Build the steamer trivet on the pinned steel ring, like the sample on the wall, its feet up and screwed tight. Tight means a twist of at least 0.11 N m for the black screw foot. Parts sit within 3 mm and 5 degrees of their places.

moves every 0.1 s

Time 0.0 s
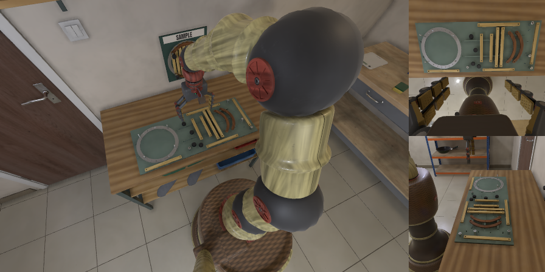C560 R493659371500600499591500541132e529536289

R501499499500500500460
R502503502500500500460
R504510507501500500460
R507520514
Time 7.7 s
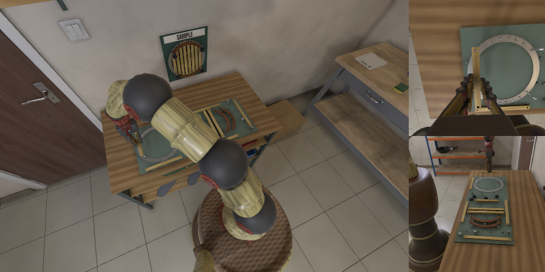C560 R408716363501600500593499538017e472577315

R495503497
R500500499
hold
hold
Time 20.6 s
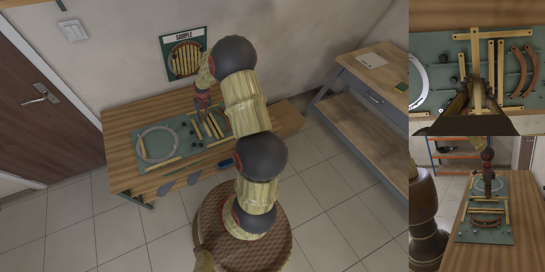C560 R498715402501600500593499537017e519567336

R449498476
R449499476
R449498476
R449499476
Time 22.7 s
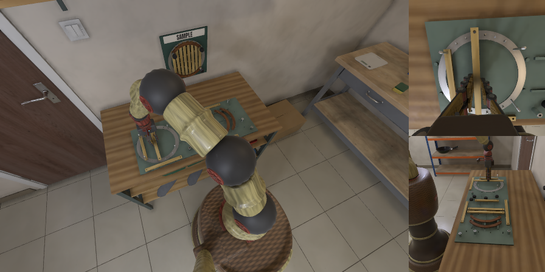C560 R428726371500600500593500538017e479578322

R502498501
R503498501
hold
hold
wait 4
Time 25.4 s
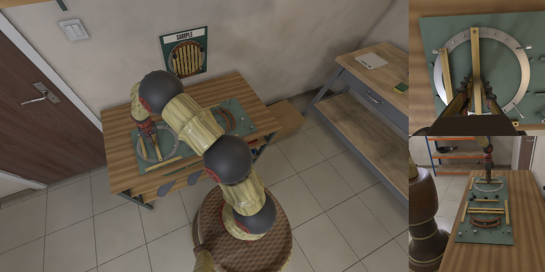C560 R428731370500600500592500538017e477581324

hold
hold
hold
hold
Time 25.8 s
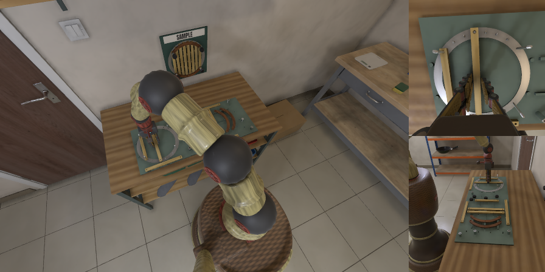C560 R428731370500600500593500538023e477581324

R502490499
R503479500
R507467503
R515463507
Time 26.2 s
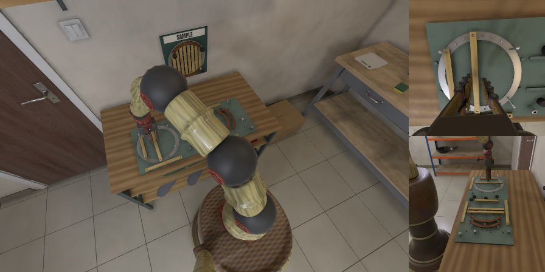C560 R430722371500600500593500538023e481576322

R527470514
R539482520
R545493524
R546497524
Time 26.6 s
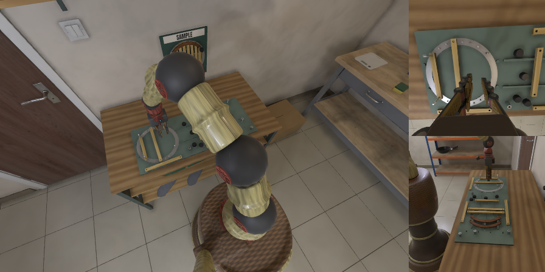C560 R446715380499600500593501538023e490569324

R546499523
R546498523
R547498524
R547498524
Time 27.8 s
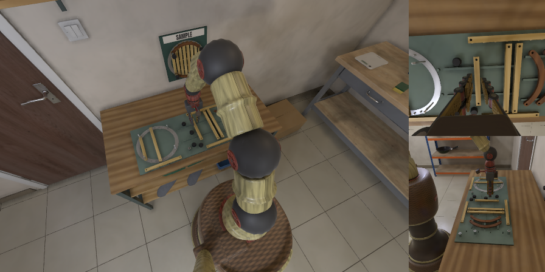C560 R488719402500600500593501538023e513570337

hold
hold
R501498499500501500500
hold
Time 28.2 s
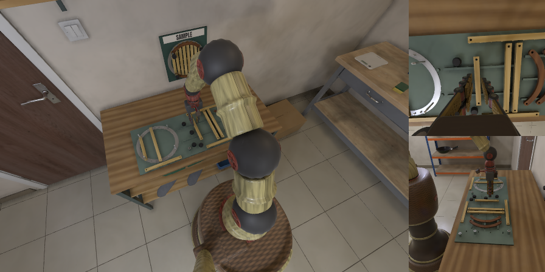C560 R488719402500600500593500537023e513570337

hold
R502507498
R503516497
R502522497
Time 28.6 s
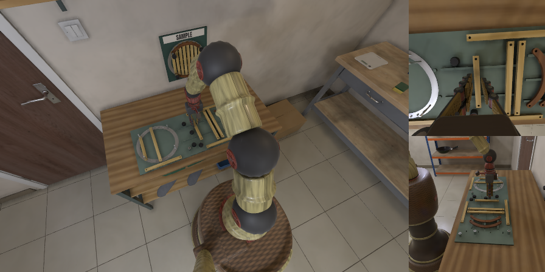C560 R489724402500600499593500537023e512572339

R501520499
R501515500
R501509499
R501503499
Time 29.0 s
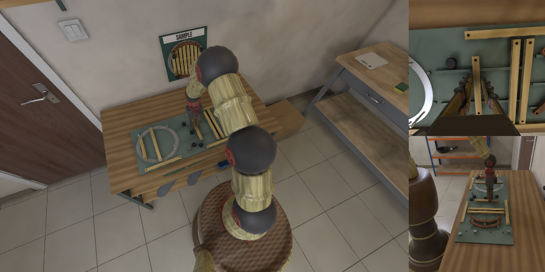C560 R489730401500600499593500537023e511577341

hold
hold
R501499500500500500487
hold
hold
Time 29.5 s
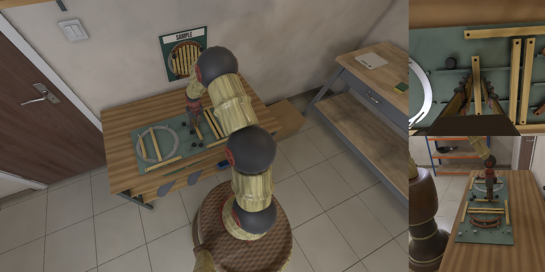C560 R489730402500600500593500537023e511577342

R500498499
hold
hold
hold
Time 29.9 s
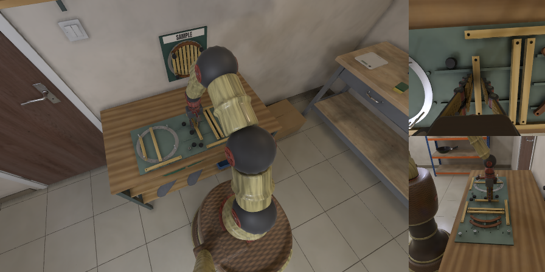C560 R489730401500600500593500537022e511577342

hold
hold
hold
R501498499501500500492
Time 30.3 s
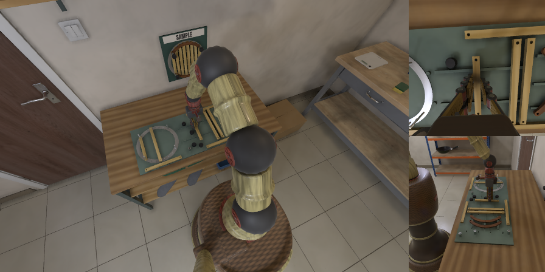C560 R489730401500600500593500537017e511577342

hold
hold
R501499500
hold
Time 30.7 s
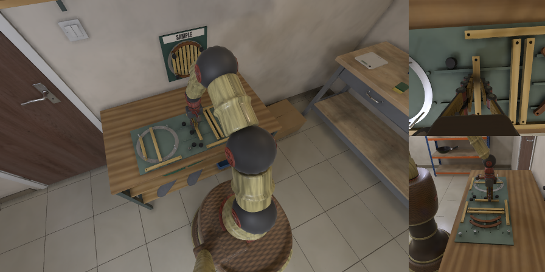C560 R489730401500600500593500537017e511577342

hold
hold
R501490499
R500480499
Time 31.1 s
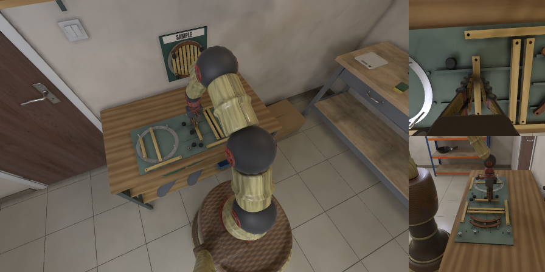C560 R489729401500600500593500537017e511576341

R495468497
R487463493
R473470488
R461482484499500500500
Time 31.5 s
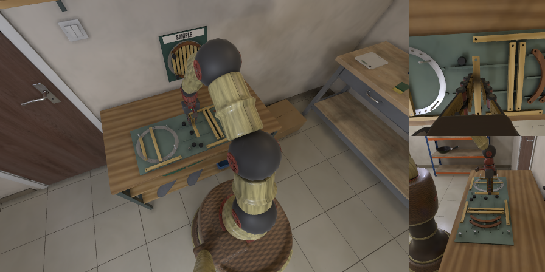C560 R482716399500600501593500537017e510568334

R455493481
R454498480
R454499479
R455498480500499501500
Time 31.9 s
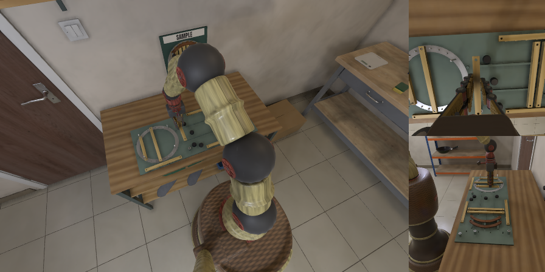C560 R463715391501600500593499537017e500568329

R459498481
R464499483
R474502489
R486505494
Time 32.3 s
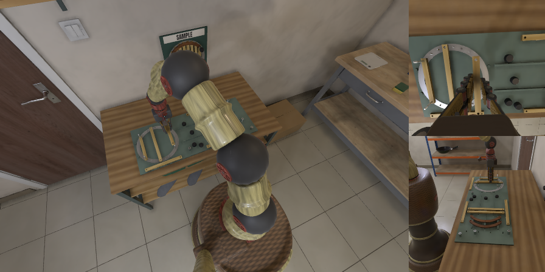C560 R448715385501600501593499538017e492570327

R496504497
hold
hold
hold
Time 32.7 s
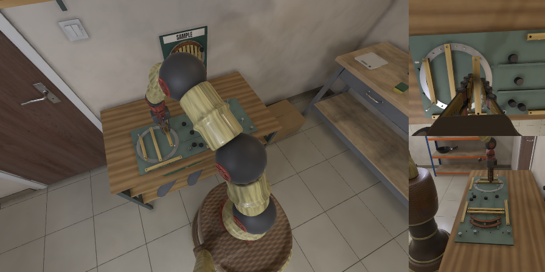C560 R446717384500600500593500538017e491571326

hold
hold
R501498500
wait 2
R507500502
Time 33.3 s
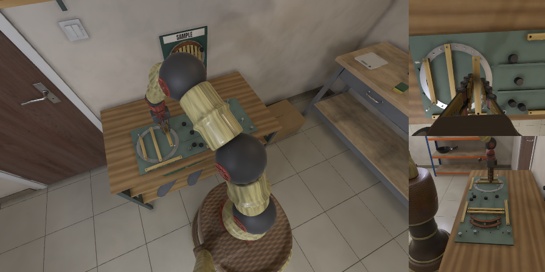C560 R446717384500600500593500538017e491571327

R512502504500499500500
R511504504
R506505502
R503506500
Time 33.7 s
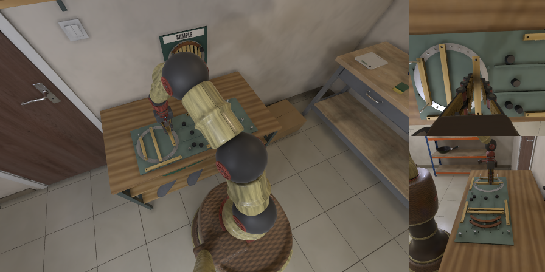C560 R449719386500600500592500539017e492572328

R501505499
R501502499
hold
hold
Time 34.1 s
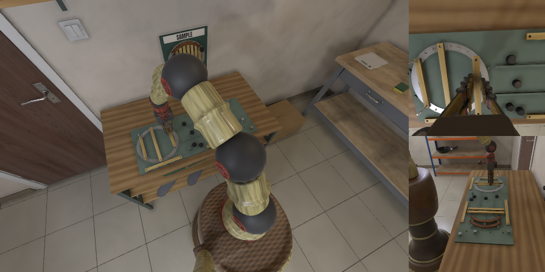C560 R450721386500600500592500539017e492573329

R502506499
R501514499
R501519499
R501518500
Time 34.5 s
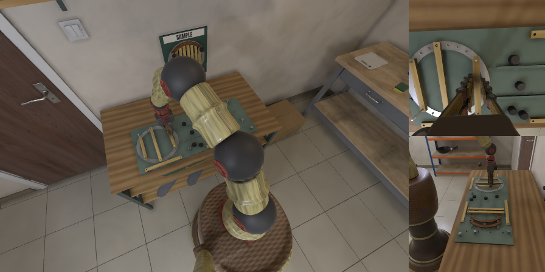C560 R450726386501600500592500539017e490577331

R502514499
R501508499
hold
R501500499
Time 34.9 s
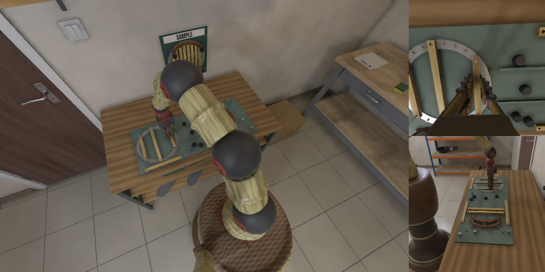C560 R450731385500600500592500539017e489579332

hold
hold
R501498500500500501510
R501498500500500501506
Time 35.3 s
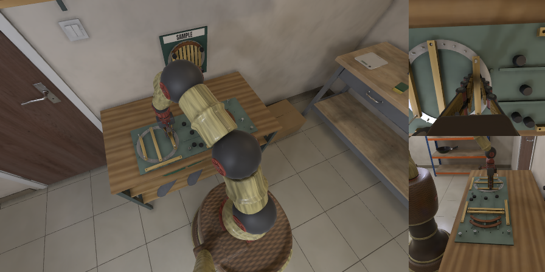C560 R450731386500600500592500539017e489580332

R502498500500500500500
hold
R501498499
hold
hold
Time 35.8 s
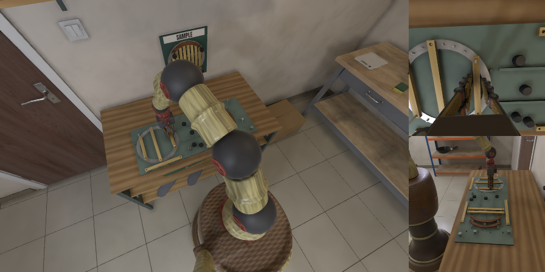C560 R450731385500600500592500539023e489580332

hold
R501488500
R503476500
R512464503
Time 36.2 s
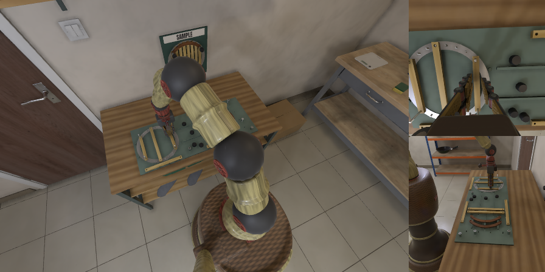C560 R451725385500600500592500539023e491576330

R524461506
R538471512
R550487515
R556497517
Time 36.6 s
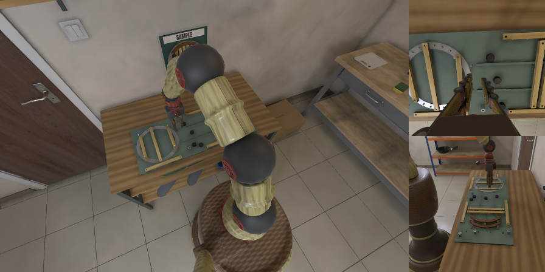C560 R467716391499600500592501539023e501568330

R556499517
R556498517500501499500
R557498516
R557499516
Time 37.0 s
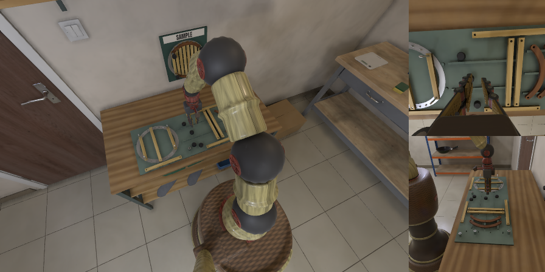C560 R490715398499600499593501538023e513567333

R556499516
R554499516
R549500515
R534505510
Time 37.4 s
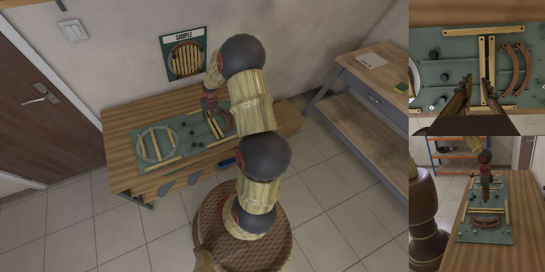C560 R511716404499600499593501538023e524567337

R518509505
R506508501
Re498501507
hold
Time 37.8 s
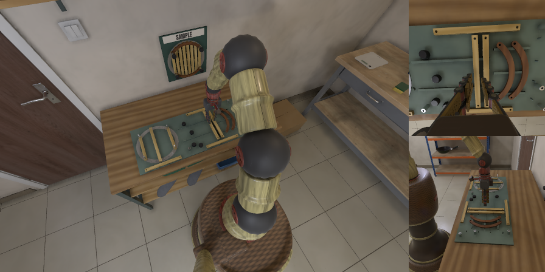C560 R514719405500600500593500538023e526569339

hold
R501498499
hold
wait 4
R499499499
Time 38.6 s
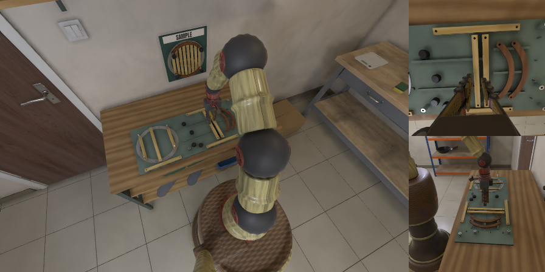C560 R514719405500600500593500538023e526569339

hold
hold
R500498499
hold
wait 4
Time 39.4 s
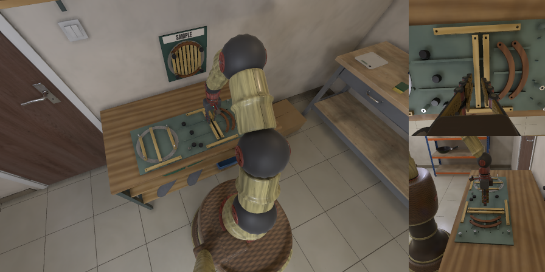C560 R513719405500600500593500538023e526569339

R499507500
R498516500
R498521500
R499519500
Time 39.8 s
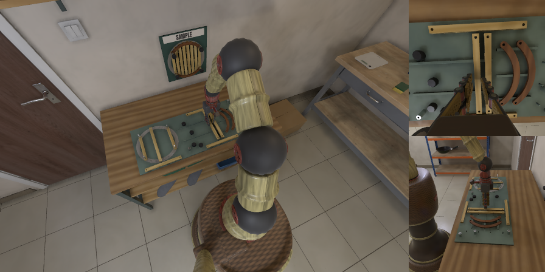C560 R513726406500600499593500538023e525573342

R501515498
R501509499
R501504499
R500500499
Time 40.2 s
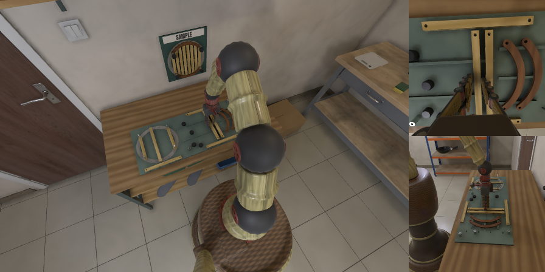C560 R513730405500600500593500538023e524576344

hold
hold
R500498499501500500487
hold
R500499499500500500500
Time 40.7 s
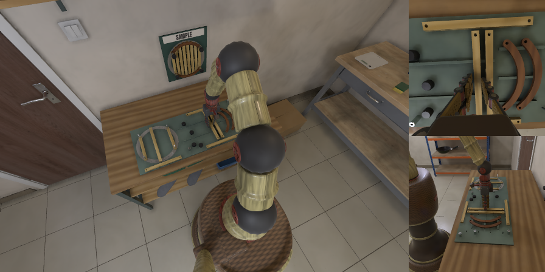C560 R513730405500600500593500538023e524576344

hold
hold
hold
hold
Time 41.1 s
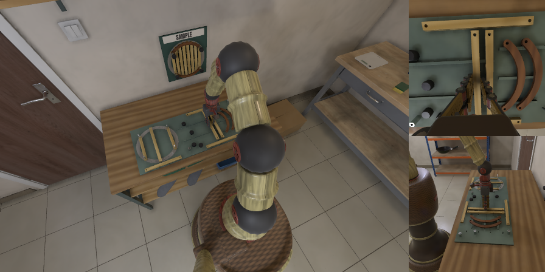C560 R513730405500600500593500538018e524576344

hold
R501498499500500500492
hold
R500498499
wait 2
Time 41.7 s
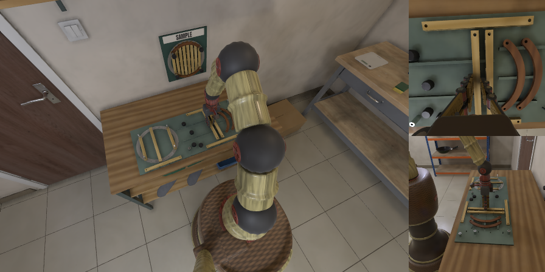C560 R513730405500600500593500538017e524576344

hold
R500488499
R499477499
R491466496
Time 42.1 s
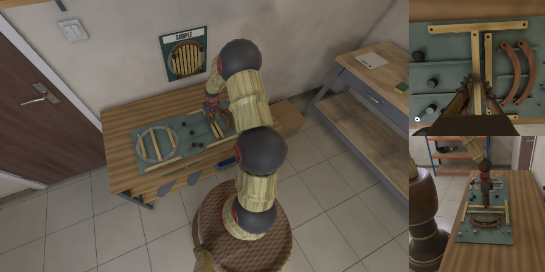C560 R512724405500600500593500538017e525573342

R481463490
R467472485
R456485481
R449496479
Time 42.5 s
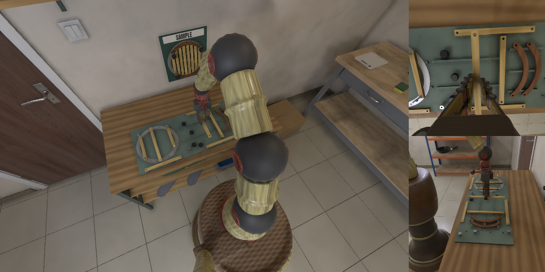C560 R497715399501600500593499538017e519566335

R448498479
R450499478
R450498478
R450498478
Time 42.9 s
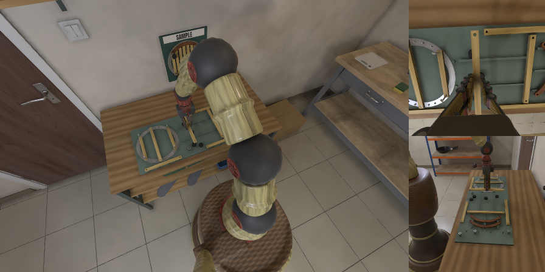C560 R476715390501600500593499538017e508565330

R450498479
R450498479
R451499479
R451499479
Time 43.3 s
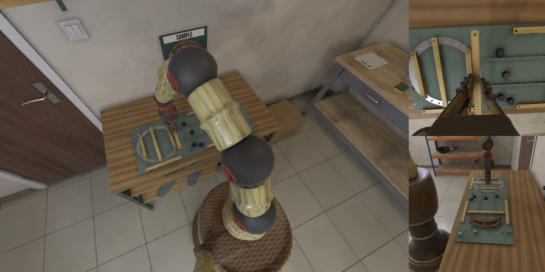C560 R455715382501600500593499538017e497567325

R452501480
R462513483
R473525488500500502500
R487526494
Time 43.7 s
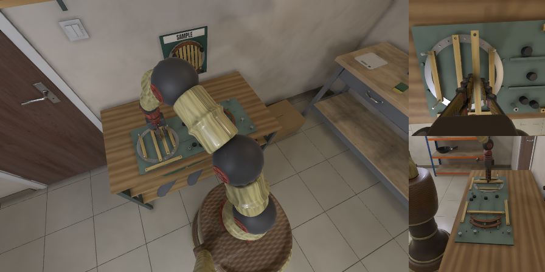C560 R440722376501600500593499538017e487572324

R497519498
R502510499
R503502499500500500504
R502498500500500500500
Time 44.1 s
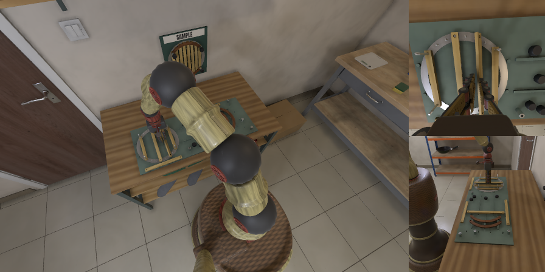C560 R440726376500600500593500538009e485576325

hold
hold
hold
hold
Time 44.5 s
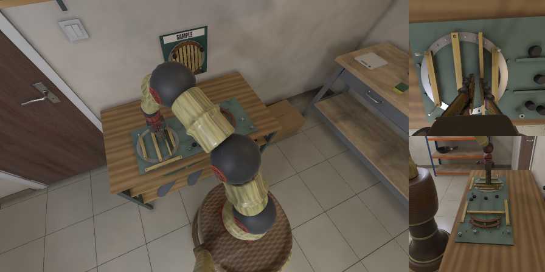C560 R440726376500600500593500538010e485576325

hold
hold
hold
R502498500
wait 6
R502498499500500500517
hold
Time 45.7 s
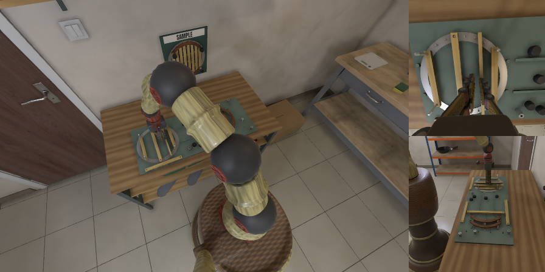C560 R440726376500600500593500538010e485576326

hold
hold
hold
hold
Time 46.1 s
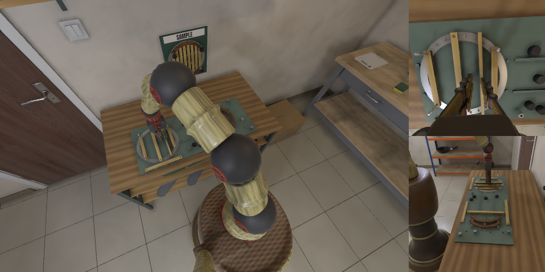C560 R440726376500600500593500538025e485576326

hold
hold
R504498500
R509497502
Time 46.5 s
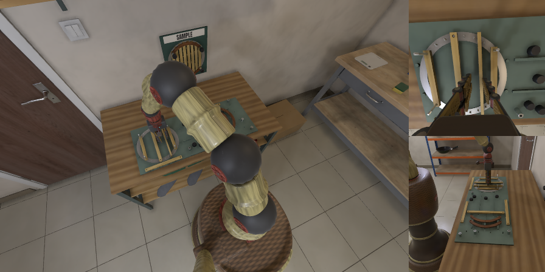C560 R441726376500600500593500538027e485576326

R511499503
R508503502
R504506500
R502507500
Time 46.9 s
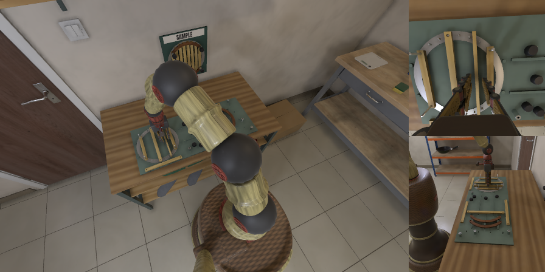C560 R443728377500600500593500538027e486576327

R501505499
hold
hold
hold
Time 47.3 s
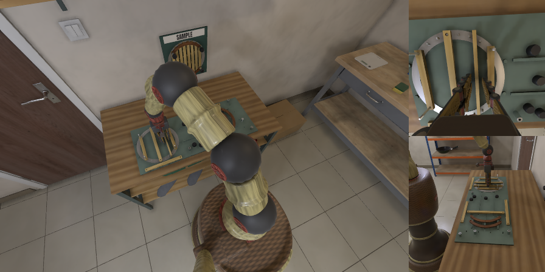C560 R443729377500600500593500538027e486577327

R502498500500500501472
hold
hold
hold
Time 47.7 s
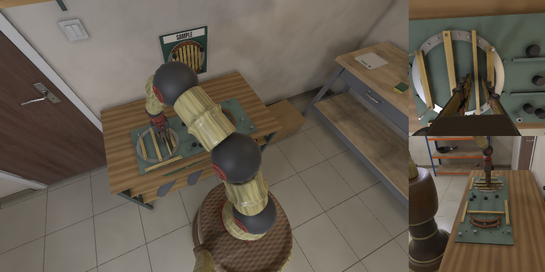C560 R443729377499600500593501538027e486577327

hold
hold
hold
hold
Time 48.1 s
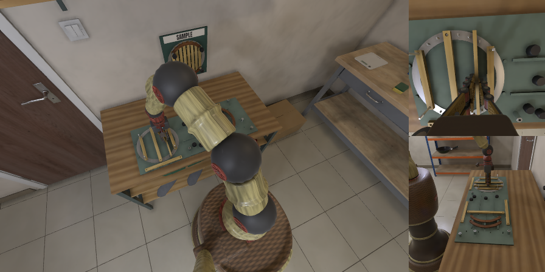C560 R443729377500600500593500538009e486577327

hold
hold
hold
hold
